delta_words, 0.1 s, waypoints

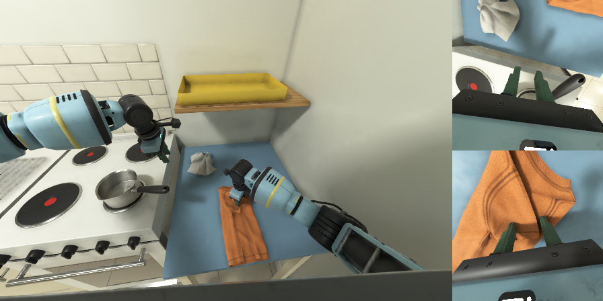R 66 628 393, 5 100 7, 53 -8 85, 47. L -226 382 421, 8 97 21, 13 20 -97, 28. Base. Head -3 40. Camera 1449, 0 64 76, 100 0 0

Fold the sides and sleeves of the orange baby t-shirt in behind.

R right 1 away 1 tipaway 0 close 1 L away 1 B500500500
